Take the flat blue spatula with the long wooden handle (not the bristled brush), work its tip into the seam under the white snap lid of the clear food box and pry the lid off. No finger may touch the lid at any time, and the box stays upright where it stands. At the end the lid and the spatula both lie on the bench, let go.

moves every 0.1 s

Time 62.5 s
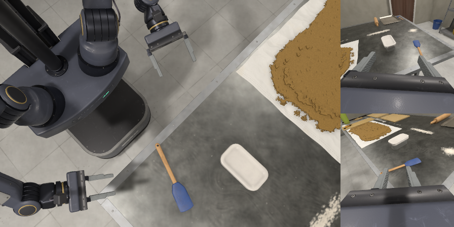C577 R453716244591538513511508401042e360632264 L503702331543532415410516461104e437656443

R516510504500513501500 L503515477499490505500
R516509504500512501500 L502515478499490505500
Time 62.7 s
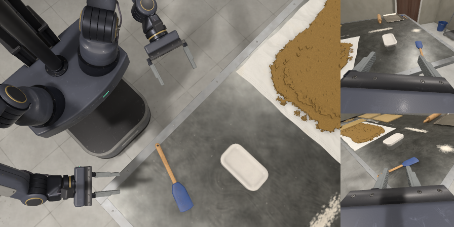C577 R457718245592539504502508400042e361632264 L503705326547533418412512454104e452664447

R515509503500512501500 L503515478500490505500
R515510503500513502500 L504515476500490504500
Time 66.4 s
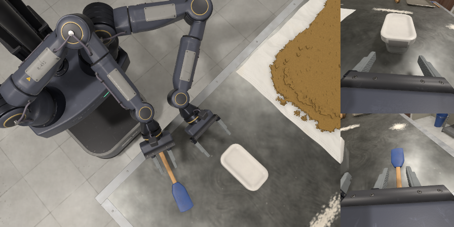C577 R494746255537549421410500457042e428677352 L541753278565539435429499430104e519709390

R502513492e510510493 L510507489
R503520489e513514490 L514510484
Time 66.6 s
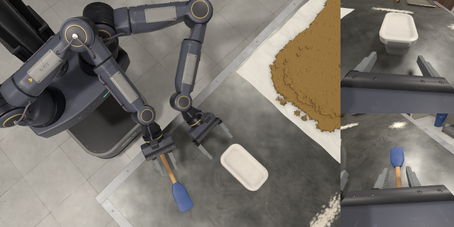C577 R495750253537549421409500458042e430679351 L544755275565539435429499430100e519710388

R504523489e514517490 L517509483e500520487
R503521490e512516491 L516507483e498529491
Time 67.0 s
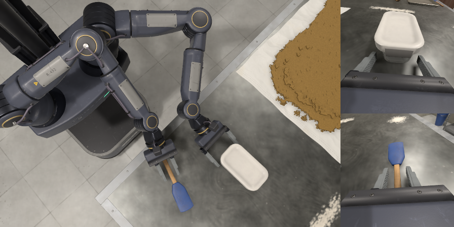C577 R497758249537549421409500458042e435685347 L550758269565539435429499430100e519719384

R499502500e502502498 Le500503500
hold
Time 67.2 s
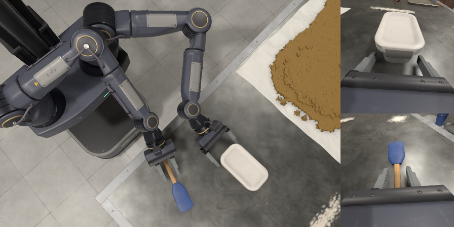C577 R497758249537549421410500457042e435686347 L550758269565539435429499430100e519720384

hold
R499500499 L502500500500504499504e501490503
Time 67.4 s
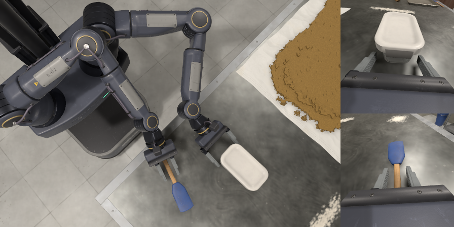C577 R497758249537549421410500457042e435686347 L550758269564539434428499430100e519720384

R499501499 L505500500501508499500e502480506
L507500498501508500500e501485504
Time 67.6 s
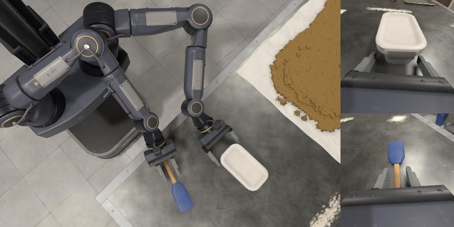C577 R497759249537549421410500457042e435686347 L552758269560539430424501435102e519716385

R499501499 L506500495500507500500e501492501
R499501499 L504500495500504500496e500501500
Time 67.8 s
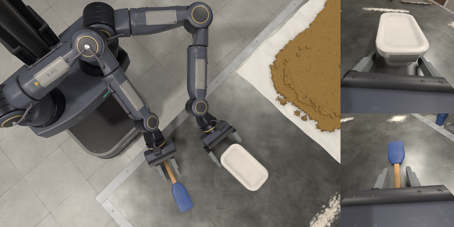C577 R497759249537549421410500457042e435686347 L553759268557539428421500438104e519714385

R499502499 L502500496e500504498
Le500502498
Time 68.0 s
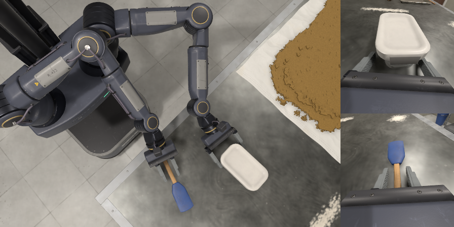C577 R497759249537549421410500457042e435687347 L554759267556539427421500439100e519715385

hold
hold
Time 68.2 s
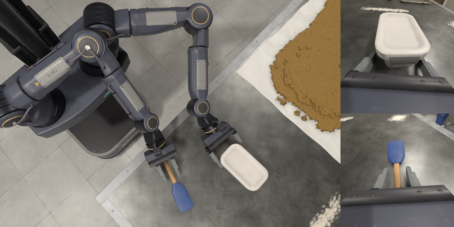C577 R497759249537549421410500457042e435687347 L554759267556539427421500439100e519715385

R499499500500500500460 L499498500500500499460
R499499500500500500460 L499498500500500499460
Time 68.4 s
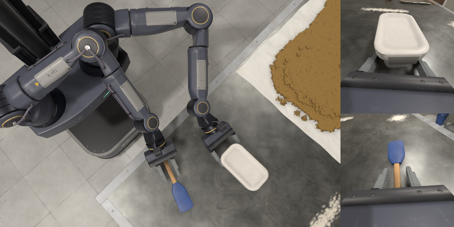C577 R497759249537549421410500457042e435687347 L554759267557539427421501439079e519715385

R499499500500500500460 L499499500500500500460
L499499500500500500490
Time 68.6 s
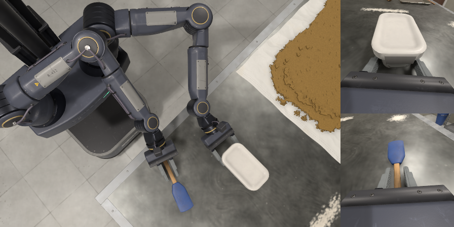C577 R497759249537549421410500457023e435687346 L554759267557539427421501439076e519715385

R499500500500500500469 L499499500500500500490
L498499500500500500490
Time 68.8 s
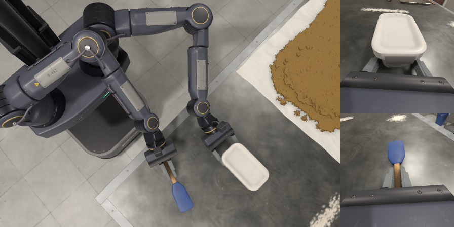C577 R497759249537549421409500457015e435687346 L554759267557539427421501439076e519715385

hold
hold
L499499500
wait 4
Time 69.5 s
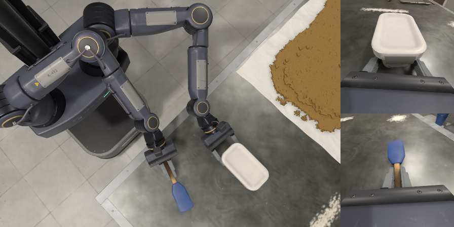C577 R497759249537548421409500458015e435687347 L554759267557539427421501439076e519715385

Re501496497
R498500500e502490492
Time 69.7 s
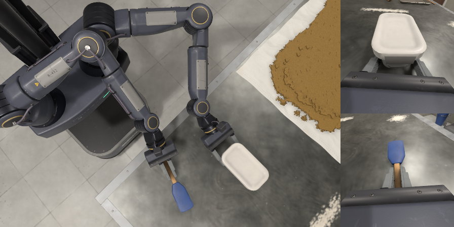C577 R497759249537548421409500457015e435687346 L554759267557539427421501439076e519715385

Re503485487
Re503482484
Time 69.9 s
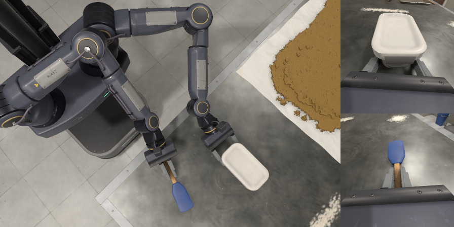C577 R497759249537548421410500457015e436684344 L554759267557539427421501439076e519715385

Re504480480
Re504477476
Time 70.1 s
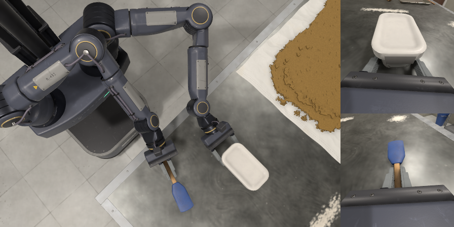C577 R497759249537548421410500457015e436680341 L554759267557539427421501439076e519715385

Re504475471
Re504475466
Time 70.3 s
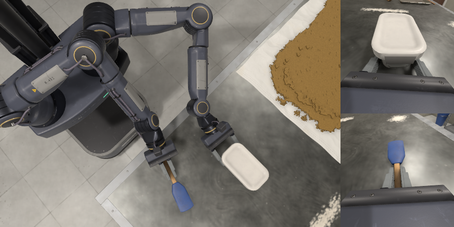C577 R497759249537548421410500457015e437676336 L554759267557539427421501439076e519715385

Re503475461
Re503477456
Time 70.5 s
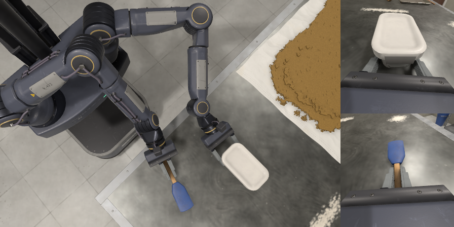C577 R497759249537548421410500457015e437671328 L554759267557539427421501439076e519715385

Re502481454
Re501484452
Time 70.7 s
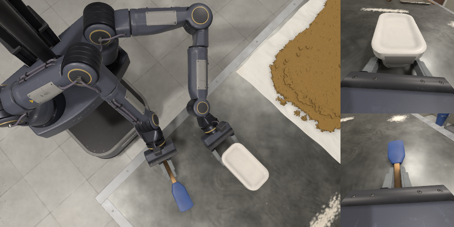C577 R497759249537548421410500457015e438666319 L554759267557539427421501439076e519715385

Re500489452
Re500493452
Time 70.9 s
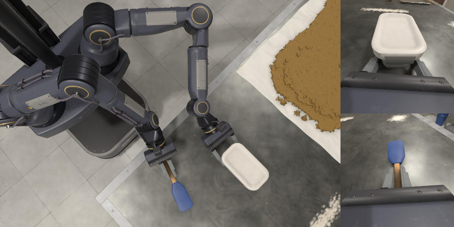C577 R497759249537548421410500457015e437663310 L554759267557539427421501439076e519715385

Re499497451
Re498502452
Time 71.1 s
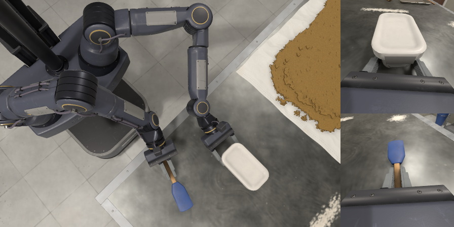C577 R497759249537548421410500457015e437662299 L554759267557539427421501439076e519715385

Re496505453
Re496509455
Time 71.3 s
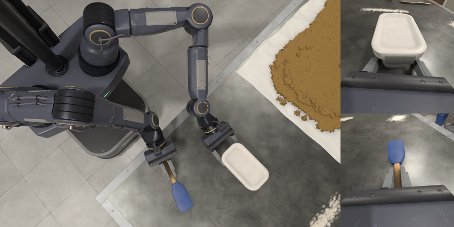C577 R497759249537549421410500457015e436663290 L554759267557539427421501439076e519715385

Re495513455
Re495517456
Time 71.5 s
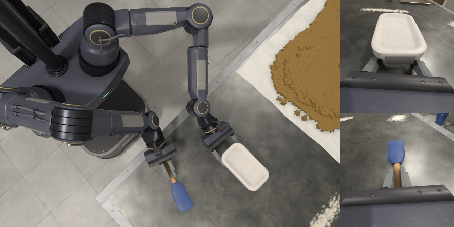C577 R497759249537549421410500457015e434665280 L554759267557539427421501439076e519715385

Re494520459
Re493523460
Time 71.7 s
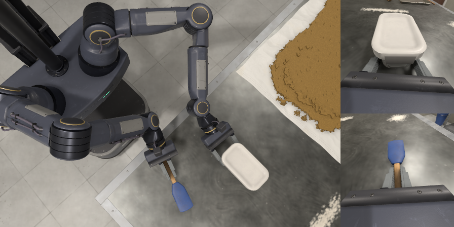C577 R497759249537549421410500457015e433669271 L554759267557539427421501439076e519715385

Re493527463
Re492530464
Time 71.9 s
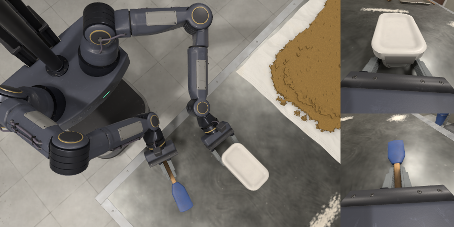C577 R497759249537549421410500457015e431675262 L554759267557539427421501439076e519715385

R500496498500498499500e491520473
R502491496500494499500e489503483
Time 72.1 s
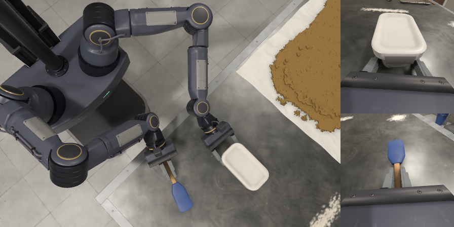C577 R497759248538549421410500456015e429679256 L554759267557539427421501439076e519715385

R504486493500490500500
R504484492500487500500
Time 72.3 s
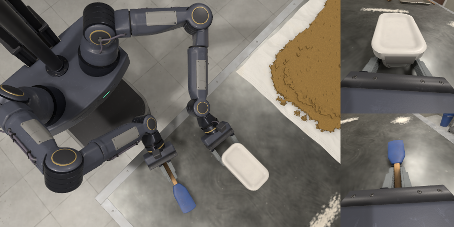C577 R498756247544549424413500450015e426677254 L554759267557539427421501439076e519715385

R501485492500484500500
R497490495501483500500
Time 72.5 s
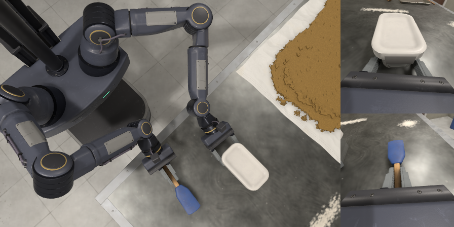C577 R499753245552549430420500440015e421673250 L554759267557539427421501439076e519715385

R495494497501483499500
R493496498500482499500
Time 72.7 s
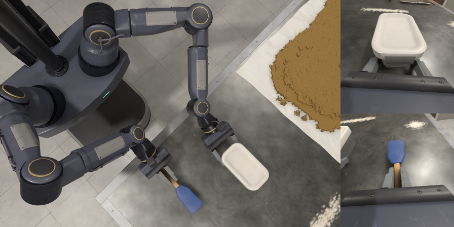C577 R498751244561549438428501430015e415670247 L554759267557539427421501439076e519715385

R493498498500482500500
R494498497501482500500
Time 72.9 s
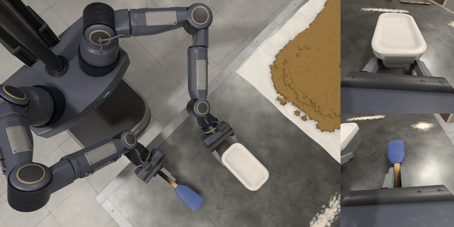C577 R497751244569549447438501421015e409668243 L554759267557539427421501439076e519715385

R495498496501482500500
R496498495501482500500
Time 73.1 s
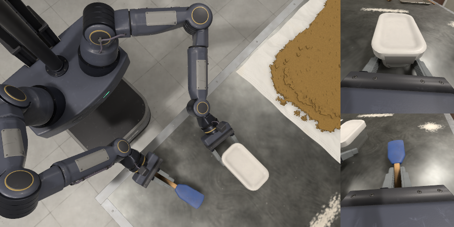C577 R496751243575550457450501414015e403667240 L554759267557539427421501439076e519715385

R497498494501482499500
R499498494500482499500
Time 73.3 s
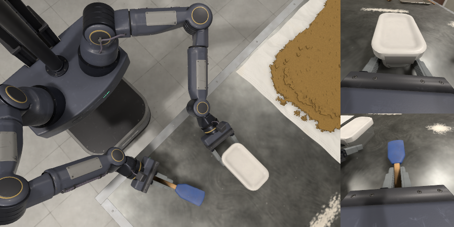C577 R495751242581550468462502407015e397668236 L554759267557539427421501439076e519715385

R501498494500482500500
R502498494501482500500
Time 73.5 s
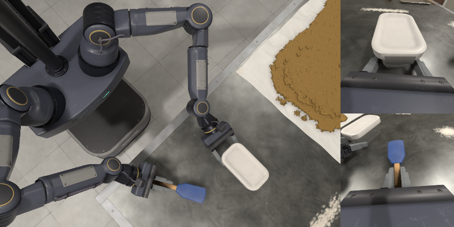C577 R495751241584550479475502403015e391669233 L554759267557539427421501439076e519715385

R503498494501482499500
R504498493501481499500
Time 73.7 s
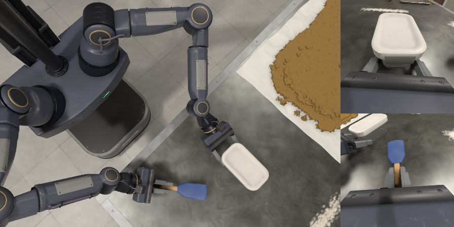C577 R496750239586550492489503401015e386673229 L554759267557539427421501439076e519715385

R506498493501482500500
R507498493500482500500
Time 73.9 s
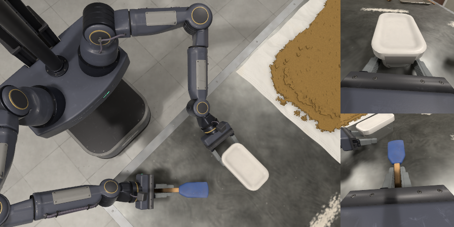C577 R498750238587550504503503400015e381679226 L554759267557539427421501439076e519715385

R508498494500482499500
R509499494501482499500
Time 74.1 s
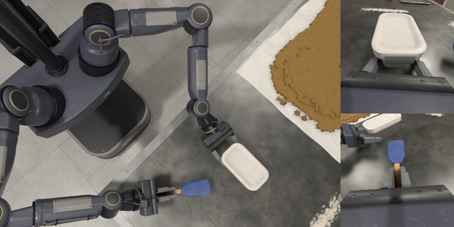C577 R500750236585550516517503401015e379686224 L554759267557539427421501439076e519715385

R511499494501482500500
R513498495501482500500
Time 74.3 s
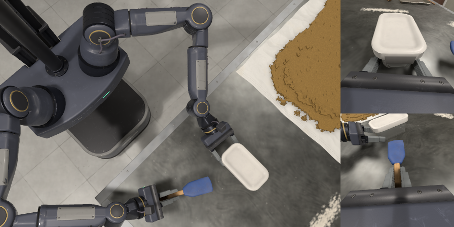C577 R502750234582550528530504405015e381693222 L554759267557539427421501439076e519715385

R514498496501482499500e522529502
R515499497500483499500e529529505
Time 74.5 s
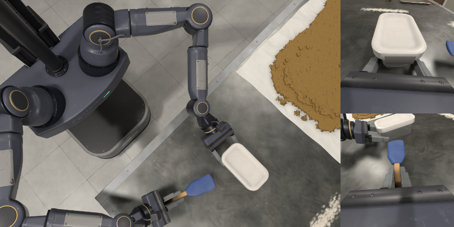C577 R505750233578549539543504410015e385699223 L554759267557539427421501439076e519715385

R516499500500485500500
R518499505500489500500
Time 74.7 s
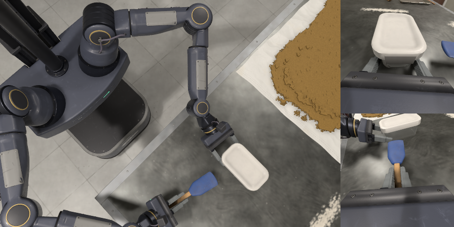C577 R509750233573549548553504415015e392703224 L554759267557539427421501439076e519715385

R518499509500493500500
R515499511500496500500
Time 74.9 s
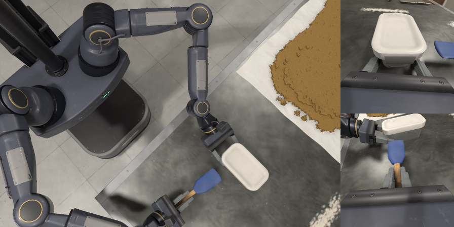C577 R513750234570549552558504419015e399705227 L554759267557539427421501439076e519715385

R510499508
hold
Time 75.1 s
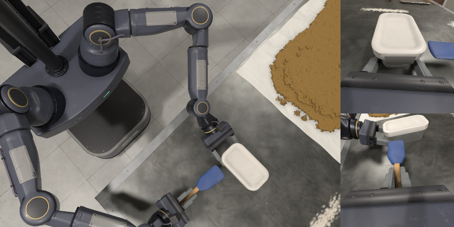C577 R516750236569549553559504420015e402706228 L554759267557539427421501439076e519715385

hold
R499499501
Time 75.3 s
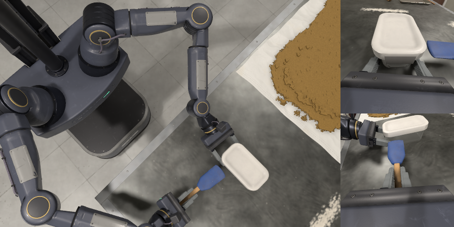C577 R516750236569549553559504419015e402706228 L554759267557539427421501439076e519715385

R503498504
R508498508500500501500
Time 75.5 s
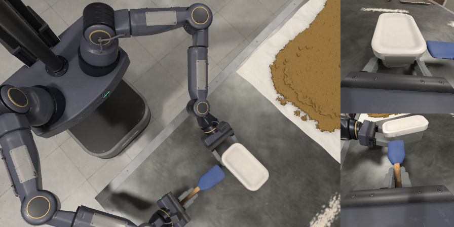C577 R517750237569549553559504419015e403705229 L554759267557539427421501439076e519715385

R509499509
R507499508
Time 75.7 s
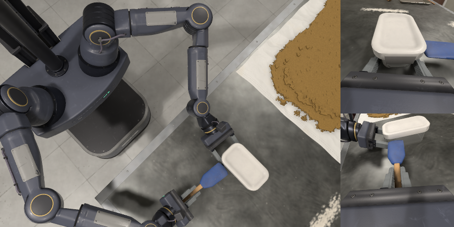C577 R519750239568550553559505419015e405705230 L554759267557539427421501439076e519715385

R504498505
R502497504 L499500500
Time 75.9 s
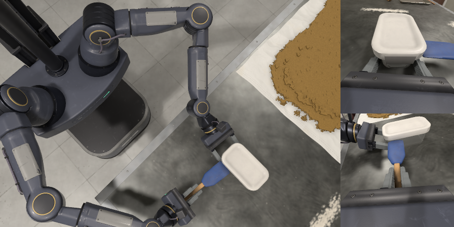C577 R520749240569550553559505419015e406705231 L554759267557539427421501439076e519715385

R501497502501500499500
R500497501
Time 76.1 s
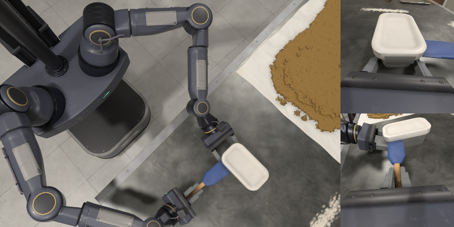C577 R521749240569549553559505419015e406705231 L554759267557539427421501439076e519715385

R499497500502500498500
R499496501502500497500
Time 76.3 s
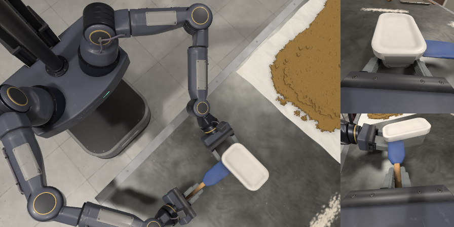C577 R521749240569549554559505419015e406705231 L554759267557539427421501439076e519715385

R499495501502500497500 L499501501
R499495501503500497500 L499502501
